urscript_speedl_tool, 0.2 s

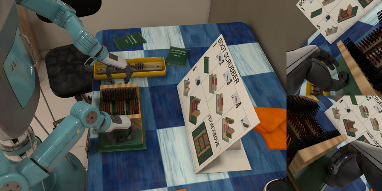R -94 879 629, 0 100 0, 93 0 38, 38, tips 16 20 124, 23 74 126, 7 74 125. L -113 847 888, 0 100 0, -98 0 -18, 38, tips 15 -20 125, 24 -73 126, 6 -73 125. Base. Camera 1677, -1 73 69, 100 2 0

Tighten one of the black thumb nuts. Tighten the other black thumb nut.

speedl(in_tool([0.000, 0.000, 0.000, 0.00, 0.00, 0.00]), a=5) # right
rq_move(179) # right
set_thumb([-0.004, 0.025, 0.000]) # right
set_index([0.001, -0.032, 0.004]) # right
set_middle([0.000, -0.026, -0.001]) # right
speedl(in_tool([0.000, 0.000, 0.000, 0.00, 0.00, 0.00]), a=5) # left
rq_move(155) # left
set_thumb([0.000, 0.000, 0.000]) # left
set_index([0.000, 0.000, 0.000]) # left
set_middle([0.000, 0.000, 0.000]) # left
set_base([0.000, 0.000, 0.00])
